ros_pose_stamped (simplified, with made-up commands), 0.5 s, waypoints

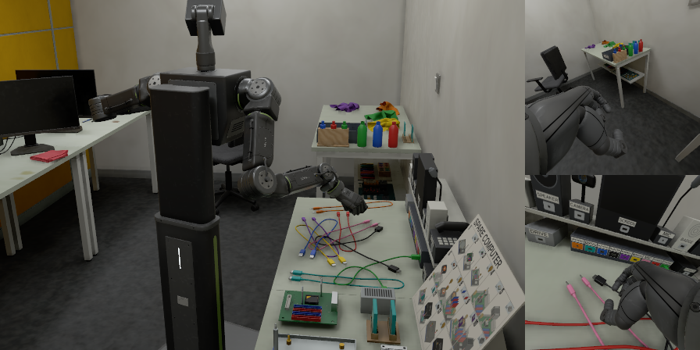R 241 -481 72, 40 -2 -92, 1 -100 3, 9, tips 15 24 90, 14 55 91, 5 36 62, -8 34 55, -18 33 50. L 423 301 262, 4 -50 -87, -100 -9 0, 20, tips 14 -17 91, 14 -62 91, 5 -36 62, -8 -34 55, -18 -33 50. Base. Camera -1482 -1071 812, 83 47 -31, 48 -87 -2
right_pose: {position: {x: 0.2414, y: -0.4808, z: 0.0719}, orientation: {x: 0.978, y: 0.010, z: 0.206, w: 0.012}}
right_gripper: {position: 0.0088}
right_thumb: {thumb_x: 0.0145, thumb_y: 0.0243, thumb_z: 0.0904}
right_index: {index_x: 0.0145, index_y: 0.0550, index_z: 0.0914}
right_middle: {middle_x: 0.0052, middle_y: 0.0364, middle_z: 0.0624}
right_ring: {ring_x: -0.0080, ring_y: 0.0342, ring_z: 0.0554}
right_little: {little_x: -0.0178, little_y: 0.0329, little_z: 0.0500}
left_pose: {position: {x: 0.4227, y: 0.3006, z: 0.2619}, orientation: {x: 0.713, y: -0.652, z: 0.189, w: 0.176}}
left_gripper: {position: 0.0198}
left_thumb: {thumb_x: 0.0138, thumb_y: -0.0166, thumb_z: 0.0906}
left_index: {index_x: 0.0136, index_y: -0.0617, index_z: 0.0914}
left_middle: {middle_x: 0.0053, middle_y: -0.0363, middle_z: 0.0620}
left_ring: {ring_x: -0.0083, ring_y: -0.0341, ring_z: 0.0554}
left_little: {little_x: -0.0179, little_y: -0.0326, little_z: 0.0501}
base: {forward: 0.0000, left: 0.0000, turn_left: 0.000}

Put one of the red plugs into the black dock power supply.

right_pose: {position: {x: 0.3165, y: -0.3984, z: 0.0449}, orientation: {x: 0.955, y: 0.209, z: 0.204, w: -0.044}}
right_gripper: {position: 0.0091}
right_thumb: {thumb_x: 0.0146, thumb_y: 0.0243, thumb_z: 0.0904}
right_index: {index_x: 0.0142, index_y: 0.0553, index_z: 0.0920}
right_middle: {middle_x: 0.0052, middle_y: 0.0365, middle_z: 0.0626}
right_little: {little_x: -0.0174, little_y: 0.0331, little_z: 0.0498}
left_pose: {position: {x: 0.4231, y: 0.3005, z: 0.2619}, orientation: {x: 0.713, y: -0.652, z: 0.189, w: 0.176}}
left_thumb: {thumb_x: 0.0139, thumb_y: -0.0165, thumb_z: 0.0905}
left_index: {index_x: 0.0135, index_y: -0.0618, index_z: 0.0917}
left_middle: {middle_x: 0.0053, middle_y: -0.0367, middle_z: 0.0620}
left_ring: {ring_x: -0.0084, ring_y: -0.0343, ring_z: 0.0553}
left_little: {little_x: -0.0173, little_y: -0.0326, little_z: 0.0494}
base: {forward: 0.0001, left: -0.0002, turn_left: 0.000}
